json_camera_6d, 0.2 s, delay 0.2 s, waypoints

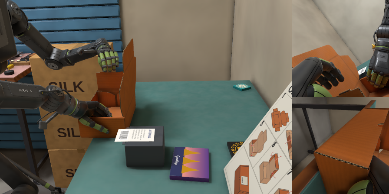R -139 114 1034, 77 63 8, 9 -23 97, 4, tips 12 35 124, 21 55 125, 3 53 125, -12 51 121, -27 53 109. L -158 -97 1206, 22 90 -37, -16 41 90, 48, tips 15 -15 124, 22 -78 125, 4 -78 125, -12 -79 122, -27 -81 110. Base. Camera 1297, -5 -93 -38
{"right": {"position": [-0.139, 0.114, 1.034], "rotation": [-0.627, 0.743, 0.235, 0.092, -0.229, 0.969], "gripper": 0.004, "thumb": [0.012, 0.035, 0.124], "index": [0.021, 0.055, 0.125], "middle": [0.003, 0.053, 0.125], "ring": [-0.012, 0.051, 0.121], "little": [-0.027, 0.053, 0.109]}, "left": {"position": [-0.158, -0.097, 1.206], "rotation": [-0.964, 0.137, -0.228, -0.156, 0.406, 0.901], "gripper": 0.048, "thumb": [0.015, -0.015, 0.124], "index": [0.022, -0.078, 0.125], "middle": [0.004, -0.078, 0.125], "ring": [-0.012, -0.079, 0.122], "little": [-0.027, -0.081, 0.110]}, "base": [0.000, 0.000, 0.000]}

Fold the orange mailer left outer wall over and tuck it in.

{"right": {"position": [-0.140, 0.126, 1.036], "rotation": [-0.630, 0.738, 0.242, 0.106, -0.227, 0.968], "gripper": 0.000, "thumb": [0.019, 0.065, 0.111], "index": [0.020, 0.042, 0.119], "middle": [0.004, 0.046, 0.121], "ring": [-0.012, 0.048, 0.119], "little": [-0.027, 0.053, 0.109]}, "left": {"position": [-0.159, -0.092, 1.192], "rotation": [-0.964, 0.137, -0.226, -0.153, 0.407, 0.901], "gripper": 0.046, "thumb": [0.015, -0.017, 0.124], "index": [0.022, -0.078, 0.125], "middle": [0.004, -0.078, 0.125], "ring": [-0.012, -0.078, 0.122], "little": [-0.027, -0.081, 0.110]}, "base": [0.000, 0.000, 0.000]}
